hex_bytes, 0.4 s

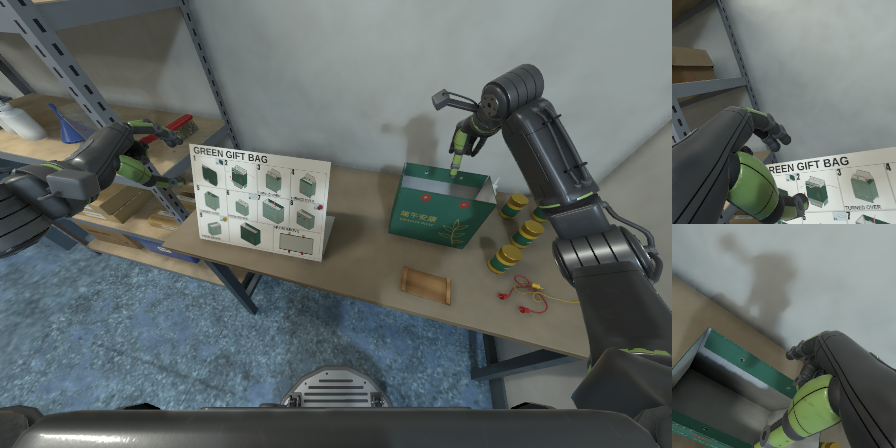R 305 340 501, 1 100 -1, 31 1 95, 67, tips 15 -8 124, 16 103 125, 6 45 86, -11 43 89, -22 44 91. L -293 238 350, 33 70 64, 17 62 -77, 58, tips 15 -10 124, 24 -83 126, 6 -83 125, -10 -41 66, -22 -39 59. Base. Head 0 50. Camera 1391, 0 77 64, 100 0 0

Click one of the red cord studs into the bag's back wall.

8008008008008008004298008008007F88127FB8017F97C67FF8027C97FA821789800800800800800800653800800800800800800800800800800800800800800800800800800800800
